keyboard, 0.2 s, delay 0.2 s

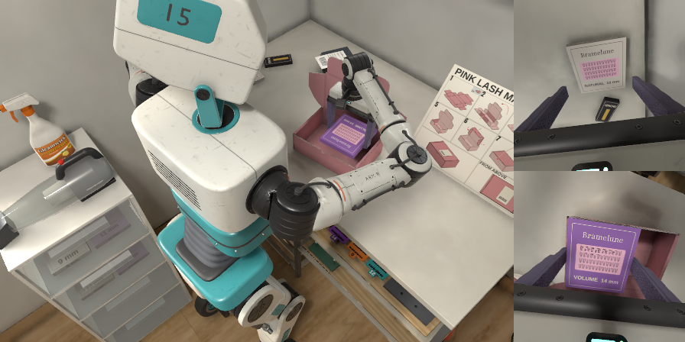R 196 955 876, 0 100 0, -75 0 66, 120. L -155 993 1326, 27 95 16, -51 0 86, 128. Base. Camera 1081, -7 78 62, 100 9 0

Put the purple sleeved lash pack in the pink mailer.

R> a13 f7 w19 x8
